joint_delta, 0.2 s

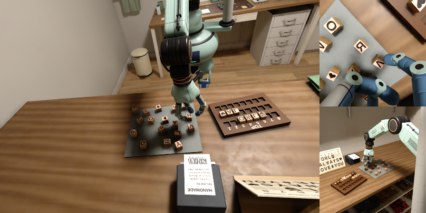R joints -9 51 65 4 59 -28, 608 122 901, -4 8 -100, 82 57 1, 40, tips 0 28 103, 25 14 147, -23 13 146. Torso joints 289. Camera 1024 230 1356, -64 -35 -68, -32 93 -17

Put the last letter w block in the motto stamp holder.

R528516461481517710499t500500499i500500500m500500500
